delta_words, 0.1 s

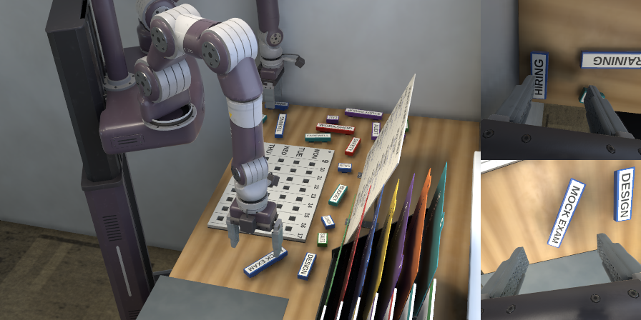R -44 1027 1072, 0 100 0, 93 1 -37, 94. L 25 1058 1775, 0 100 -1, -34 -1 -94, 68. Base. Camera 1106, -5 59 81, 100 8 0

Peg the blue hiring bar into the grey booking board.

R right 0 L right 4 down 5 away 12 ccw 5 B500500500
